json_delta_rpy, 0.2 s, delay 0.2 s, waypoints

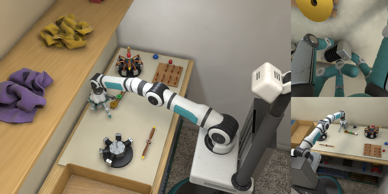R 816 -215 36, 14 -8 -99, 76 65 5, 49, tips 0 -33 147, 112 -36 129, 19 26 147, -19 26 147, 20 7 93. Base. Camera 180 900 1487, 19 -65 -74, -96 -28 0

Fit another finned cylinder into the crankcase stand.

{"arm": {"position": {"x": -0.2, "y": -0.5, "z": -0.9}, "rotation": {"roll": -0.5, "pitch": -0.2, "yaw": 0.5}, "grip": 0.20, "thumb": {"thumb_x": 0.0, "thumb_y": 10.0, "thumb_z": 0.0}, "index": {"index_x": 0.0, "index_y": -0.1, "index_z": -0.1}, "middle": {"middle_x": -5.0, "middle_y": -6.0, "middle_z": 0.0}, "ring": {"ring_x": 5.0, "ring_y": -7.0, "ring_z": 0.0}, "little": {"little_x": -0.1, "little_y": 0.0, "little_z": 0.0}}, "base": {"forward": 0.0, "left": -0.4, "turn_left": 0.0}}
